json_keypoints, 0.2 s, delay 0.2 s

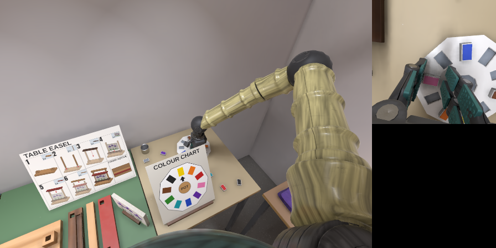R 676 -330 46, 0 5 -100, 99 -11 0, 38. Base. Camera 127 -33 883, 66 -28 -69, -39 -92 0
{"arm": {"points": [675.7, -335.5, 166.0, 647.1, -326.3, 46.3, 704.6, -332.8, 46.0]}, "base": [0.0, 0.0, 0.000]}

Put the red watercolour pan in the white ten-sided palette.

{"arm": {"points": [639.5, -370.9, 178.7, 618.4, -346.3, 59.6, 671.9, -368.3, 59.7]}, "base": [0.1, 0.0, 0.000]}
